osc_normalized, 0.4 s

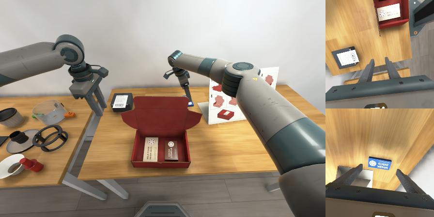R 788 -161 75, 4 -36 -93, 99 15 -1, 128. L 518 277 204, 0 0 -100, -100 5 0, 40. Base. Head 0 46. Camera 138 2 611, 69 0 -72, 0 -100 0

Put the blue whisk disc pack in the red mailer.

[-0.003, -0.001, 0.000, 0.000, 0.000, 0.000, -1.00, 0.000, 0.000, 0.000, 0.000, 0.000, 0.000, 0.37, 0.000, 0.000, 0.000, 0.000, 0.000]
